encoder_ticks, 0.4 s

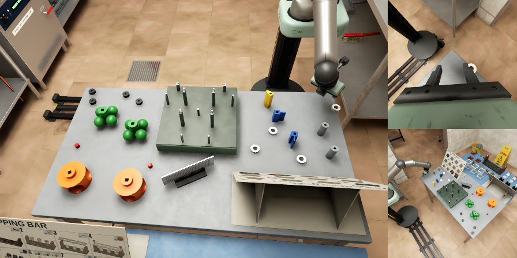R joints 15 53 17 77 8 77 36, 575 31 67, -39 37 -84, 67 75 2, 52. Torso joints 545. Base. Camera 1370 -386 912, -56 -11 -82, -10 99 -7
2216,2649,2236,2927,2141,2919,2459,52,545,0,0,2048

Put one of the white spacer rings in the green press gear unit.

2175,2724,2234,2818,2163,2956,2516,52,545,0,0,2048
